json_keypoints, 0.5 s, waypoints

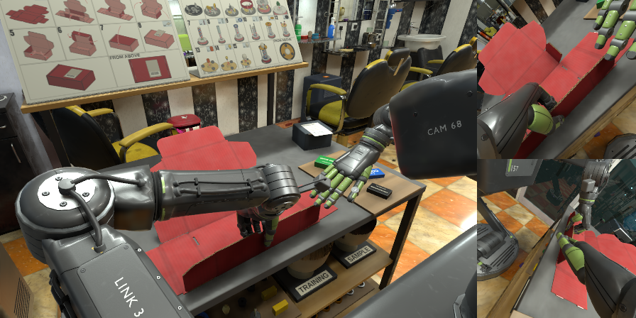R 365 -252 931, 0 6 -100, 0 100 6, 27, tips 56 104 74, 27 141 100, 4 150 106, -17 145 97, -40 124 85. L 393 -14 896, -9 0 -100, -98 19 9, 0, tips 16 -35 124, 22 -49 125, 5 -46 124, -12 -47 121, -27 -49 109. Base. Camera 11 252 1366, 77 -41 -49, -49 -87 -3
{"right": {"points": [365.2, -258.9, 1050.5, 365.4, -275.4, 929.4, 365.2, -228.7, 932.0], "thumb": [55.7, 103.9, 74.2], "index": [26.7, 141.3, 99.8], "middle": [4.3, 150.0, 106.3], "ring": [-17.4, 145.0, 97.3], "little": [-39.6, 123.7, 84.6]}, "left": {"points": [404.0, -14.4, 1015.2, 383.3, -12.2, 896.6, 402.9, -16.0, 894.8], "thumb": [16.0, -35.4, 123.6], "index": [22.0, -49.1, 125.3], "middle": [5.2, -45.9, 123.6], "ring": [-12.3, -46.8, 121.5], "little": [-27.2, -48.6, 109.2]}, "base": [0.0, 0.0, 0.000]}

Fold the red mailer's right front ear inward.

{"right": {"points": [327.5, -265.4, 996.5, 325.2, -281.9, 875.4, 327.6, -235.2, 878.0], "thumb": [55.5, 103.9, 74.2], "index": [27.4, 144.4, 95.4], "middle": [4.2, 153.3, 102.1], "ring": [-17.4, 144.3, 97.1], "little": [-39.7, 124.8, 83.8]}, "left": {"points": [402.3, -15.9, 1011.7, 381.7, -13.3, 893.1, 401.2, -17.1, 891.3], "thumb": [17.2, -62.4, 111.5], "index": [19.0, -33.4, 118.1], "middle": [5.0, -39.7, 119.8], "little": [-27.1, -48.5, 109.2]}, "base": [-0.2, -0.1, 0.000]}
